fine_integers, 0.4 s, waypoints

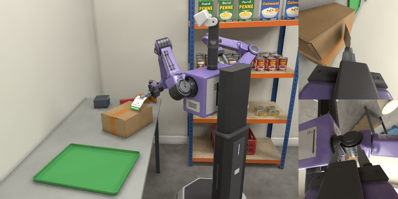R 151 -236 375, -68 7 -73, -11 -99 1, 51. L 413 263 194, 12 94 -31, -9 32 94, 0. Base. Camera -918 1193 777, 75 -56 -35, -61 -79 -4
15144,-23566,37512,-28881,1607,11392,5123,41299,26322,19359,-67,24257,17416,30,0,0,0

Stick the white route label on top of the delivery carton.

15095,-23583,37514,-28880,1605,11394,5123,41515,25346,15073,-61,24276,17367,0,4,0,-5
